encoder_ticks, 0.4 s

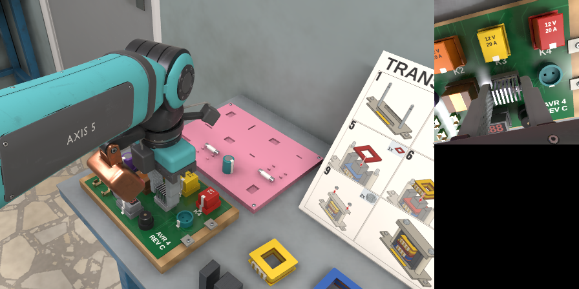R joints -22 -22 125 0 76 -156, 405 137 51, 1 0 -100, -4 -100 0, 34. Camera 116 -242 541, 57 52 -63, 70 -71 4
1800,1803,3472,2047,2911,276,34

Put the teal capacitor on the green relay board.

1802,1799,3437,2048,2952,274,34
